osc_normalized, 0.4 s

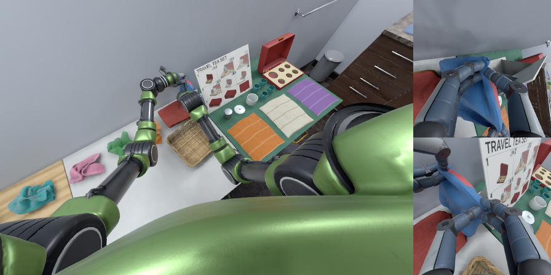R 681 -104 988, 71 -46 -53, -37 -89 28, 0, tips 0 -7 142, 12 4 147, -12 -3 143. L 798 -59 987, 58 -54 -61, -5 -77 64, 0, tips 0 9 145, 12 -4 146, -12 -4 146. Base. Camera 95 -17 1602, 42 -12 -90, -27 -96 0

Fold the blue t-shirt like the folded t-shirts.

[0.000, -0.001, -0.037, 0.000, 0.000, 0.000, 1.00, 0.000, 0.000, 0.000, 0.000, 0.000, 0.000, 0.000, 0.000, 0.000, -0.001, -0.001, -0.041, 0.000, 0.000, 0.000, 1.00, 0.000, 0.000, 0.000, 0.000, 0.000, 0.000, 0.000, 0.000, 0.000, 0.000, 0.000, 0.000]
